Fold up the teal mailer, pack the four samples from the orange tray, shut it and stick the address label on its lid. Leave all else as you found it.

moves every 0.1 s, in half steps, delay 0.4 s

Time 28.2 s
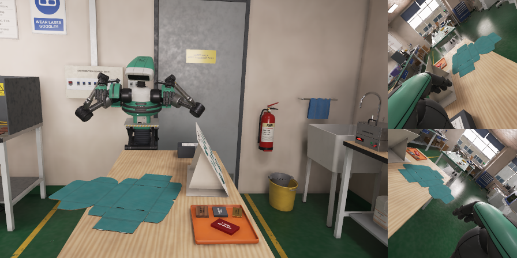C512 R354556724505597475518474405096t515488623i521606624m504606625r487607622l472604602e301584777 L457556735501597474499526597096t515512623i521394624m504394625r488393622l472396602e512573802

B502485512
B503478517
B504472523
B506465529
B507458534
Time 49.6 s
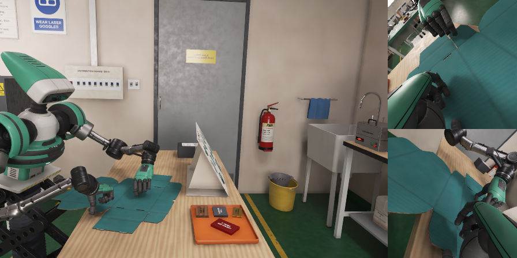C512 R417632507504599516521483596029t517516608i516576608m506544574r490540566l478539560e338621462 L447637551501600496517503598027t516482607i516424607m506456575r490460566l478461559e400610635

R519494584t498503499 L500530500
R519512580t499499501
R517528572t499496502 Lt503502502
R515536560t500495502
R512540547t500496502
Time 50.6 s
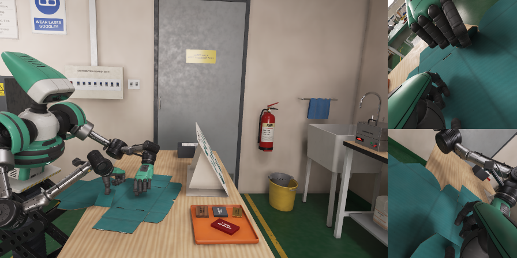C512 R422628535504599517521483596025t515520606i516576608m506544574r490540566l478539560e352623471 L448637551501600496517504598026t517482606i516424607m506456575r490460566l478461559e400610635

R502472487
R500442478
R498430464e516482487
R502432453t500501500
R514430443500502502500
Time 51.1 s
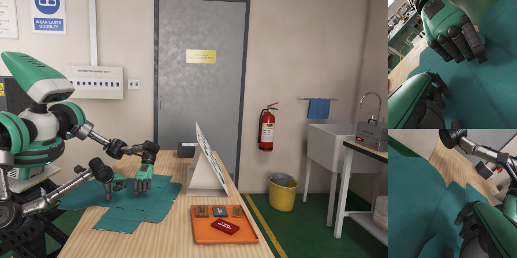C512 R421635538504598517521483596028t516517607i516576608m506544574r490540566l478539560e350625473 L447637551501600496517504598027t516482606i516424607m506456575r490460566l478461559e400610635

R539448436500508502500
R569484433500512502500
R591516433500514502500 Lt501503502
R600526433498514500500
R600528433498516500500
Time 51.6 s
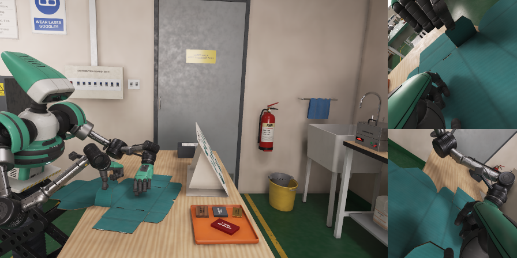C512 R422617528505598517522482596027t516518607i516576608m506544574r490540566l478539560e354620469 L447637551501600496517504598027t516482606i516424607m506456575r490460566l478461559e400610635

R597528432500516498500
R598528434500516498500
R600528433498516498500
R596532436498516500500
R587540442500514498500
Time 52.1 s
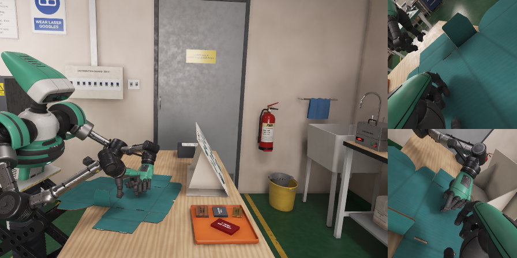C512 R443620511505598517534482593027t516518607i516576608m506544574r490540566l478539560e362614469 L447637551501600496517504598027t516482606i516424607m506456575r490460566l478461559e400610635

R565552456500512498500
R538566477
R517564493
R507548503
R505526507
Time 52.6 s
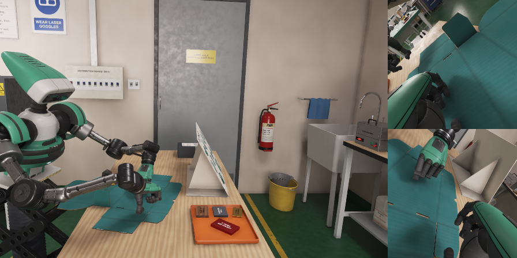C512 R465628495508598517545482588027t516518607i516576608m506544574r490540566l478539560e374604472 L447637551501600496517504598027t516482606i516424607m506456575r490460566l478461559e400610635

R506514513
R505506517
R506506521
R505506517
hold
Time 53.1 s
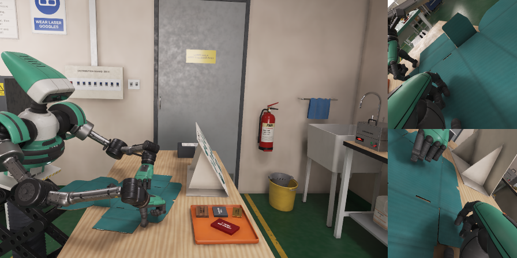C512 R468638494509598516546482587027t516518606i516576608m506544574r490540566l478539560e375605475 L447637551501600496517504598027t516482606i516424607m506456575r490460566l478461559e400610635

Rt502502499
Lt500502501
Rt503503499
R506506511t503504499
R504496511
R504484511
R505470515t504505498 Lt500501502
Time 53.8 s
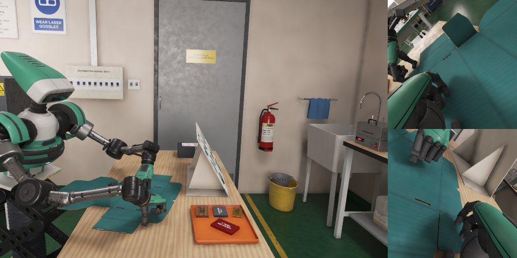C512 R468638496509599515546483587029t515516607i516576608m506544574r490540566l478539560e375605476 L447637551501600496517504598027t516483607i516424607m506456575r490460566l478461559e400610635

R506460521
R508454533t504506497
R510454545t504506497
R511460559
R513472571
R516488578t504501500
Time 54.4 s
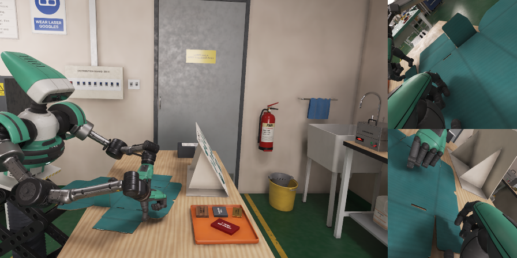C512 R469632497509598515546483587029t515516607i516576608m506544574r490540566l478539560e376604475 L447637551501600496517504598027t516482606i516424607m506456575r490460566l478461559e400610635

R517504582t504499501
R516524576t503497502
R514536567t501496502
R513540552t500497502
R511542539t499497501
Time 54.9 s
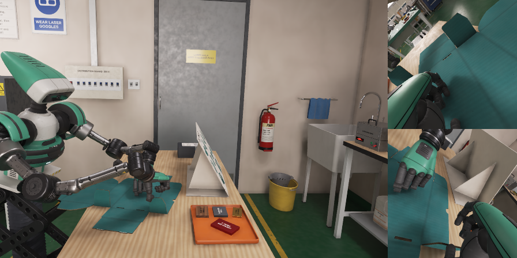C512 R471621510509598515546482587022t517523604i516576608m506544574r490540566l478539560e380601479 L447637551501600496517504598026t515482606i516424607m506456575r490460566l478461559e400610635

R512544530500504500500 Lt500503502
R513544526500508500500t498498500
R511542516t498499500
R507532505t498499500
R505494493t498500500
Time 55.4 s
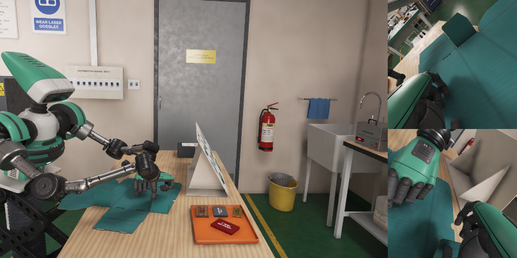C512 R474628525508598515546482587026t519519606i516576608m506544574r490540566l478539560e382604487 L447637551501600496517504598026t516482606i516424607m506456575r490460566l478461559e400610635

R501456484
R499432470
R495432460
R488432457500498502500
R479436463498492502500t500501500
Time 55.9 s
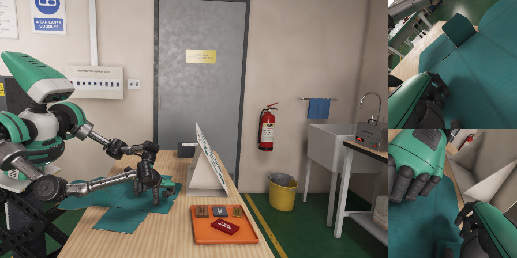C512 R475635528509598515549483585028t517517607i516576608m506544574r490540566l478539560e381606489 L447637551501600496517504598027t516482606i516424607m506456575r490460566l478461559e400610635

R460460479494482503500
R442492496491474504500
R430512507489470506500 Lt500503502
R429518511489470506500
R429518511491468506500
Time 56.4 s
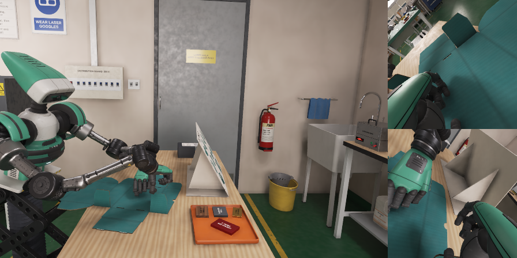C512 R472617520509599515548483586028t516517607i516576608m506544574r490540566l478539560e382602483 L447637551501600496517504598027t516482606i516424607m506456575r490460566l478461559e400610635

R433518512491470506500
R456514506495480505500
R484508503
hold
hold
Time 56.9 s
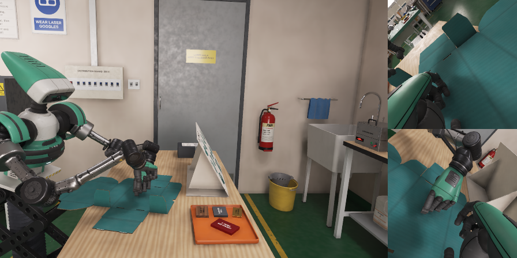C512 R456617520504600508529491595027t516518606i516576608m506544574r490540566l478539560e377606478 L447637551501600496517504598027t516482606i516424607m506456575r490460566l478461559e400610635

hold
Lt500502503
R506506499
R508508501
hold
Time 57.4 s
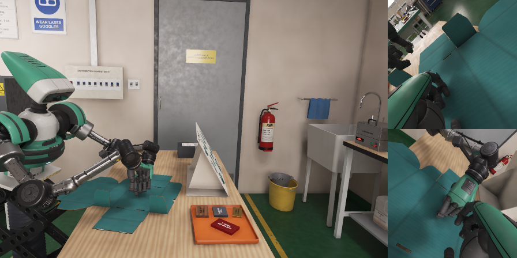C512 R448618522501600506518494598027t516518606i516576608m506544574r490540566l478539560e375607478 L447637551501600496517504598027t516482606i516424607m506456575r490460566l478461559e400610635

R504504499
hold
Lt499502503
L500524502
L500488510
R503506506 L498448523
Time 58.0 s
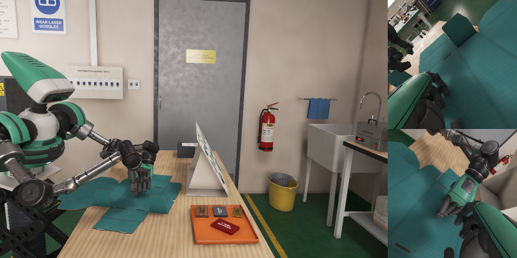C512 R449619522501600506517494598027t516518606i516576608m506544574r490540566l478539560e375607478 L447637551501600496517504598027t516482606i516424607m506456575r490460566l478461559e400610635

R492522536 L485428552
R480542567 L465436577t501499498
R477558575 L452460596
R482562560 L451474600496500503500
R492564534 L456492604492498503500t501499499
R496558513498500500500 L460506605489496504500
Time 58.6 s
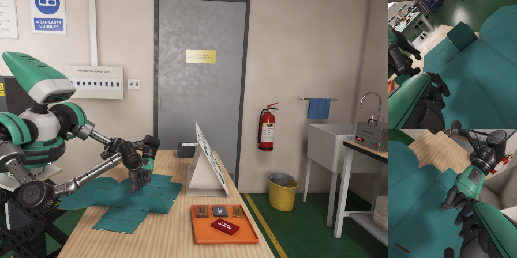C512 R449621524501600506518494598027t516518606i516576608m506544574r490540566l478539559e375608478 L446629556499600495517505598029t515484609i516424607m506456575r490460566l478461559e400608639

R498536502 L465524600487496506500
L471538587487498506500
R500502500 L483556554491500504500
L492562524
L499546504500500502500
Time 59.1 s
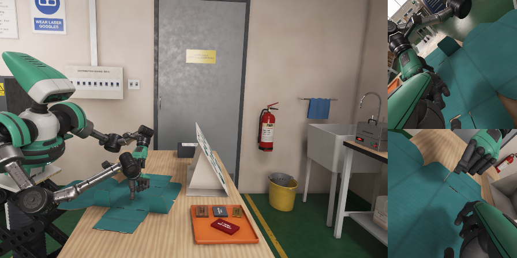C512 R445635536501600505517495598027t516518606i516576608m506544574r490540566l478539560e371616483 L435623580499600490516510598027t516482607i516424607m506456575r490460566l478461559e386607662

hold
hold
hold
hold
hold
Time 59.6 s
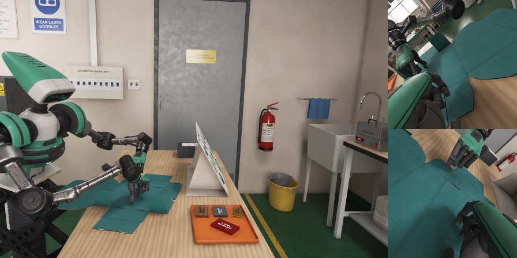C512 R445637536501600504517495598027t516518606i516576608m506544574r490540566l478539560e371616483 L431635592497599483514517597027t516482607i516424607m506456575r490460566l478461559e374608671

R496498501
hold
hold
hold
R500502500
R500508500
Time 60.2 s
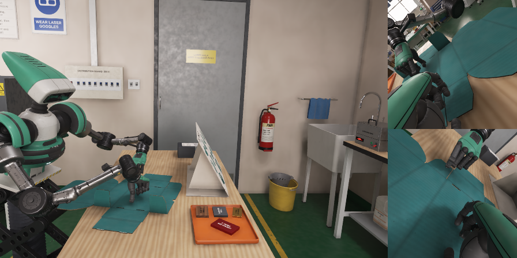C512 R445637536501600504517495598027t516518606i516576608m506544574r490540566l478539560e370616483 L431635592496599484514517598027t516482607i516424607m506456575r490460566l478461559e374608671

R500512500
R498516500
R498514500
R498518500
R500522500
R500526500502500502500t502499501
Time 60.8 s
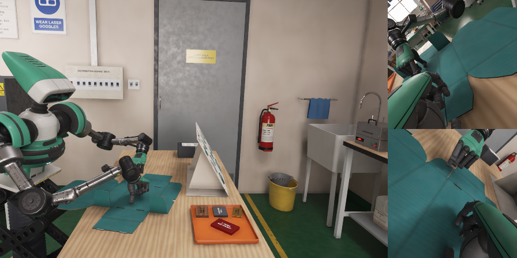C512 R445638536501600504518495598027t516518606i516576608m506544574r490540566l478539560e370617483 L431635592496599484514517598027t516482607i516424607m506456575r490460566l478461559e374608671

hold
Rt502498501
R500526502
Rt502497501
L502500500
hold
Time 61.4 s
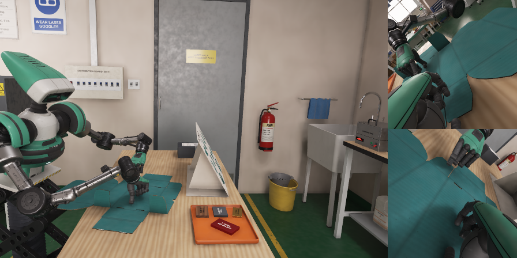C512 R445639536502600504518496598026t515519606i516576608m506544574r490540566l478539560e370617483 L431635592497599484514517598027t516482607i516424607m506456575r490460566l478461559e374608671

R498528500 L502506498
R498530500i500500499 L503514495
L502514489
L501508486
Rt503497502 L498504480
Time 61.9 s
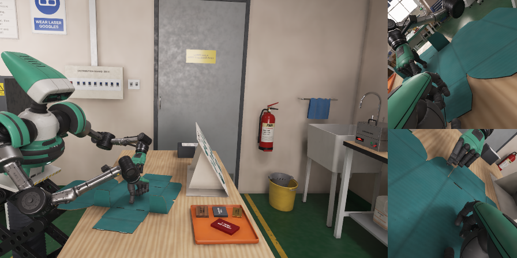C512 R445639536502600503518496598026t516518606i516576608m506544574r490540566l478539560e370617483 L431635592497599484514517598027t516482607i516424607m506456575r490460566l478461559e374608671

Ri500500501 L498504480
L499504482
Rt503497502
hold
Lt499496498
